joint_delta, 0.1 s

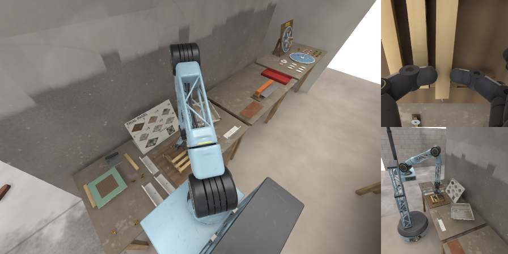R joints 31 58 1 126 -3 -5 -28, 464 -232 67, 3 0 -100, 100 0 3, 16, tips 0 -22 158, 30 95 176, 0 17 160, -30 95 176. Torso joints 785. Base. Head -43 50. Camera -3 151 1082, 47 -44 -77, -68 -73 0

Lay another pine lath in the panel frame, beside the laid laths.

R503504503497498501499485t500508496i500500500m500489494r500500500 B500500500
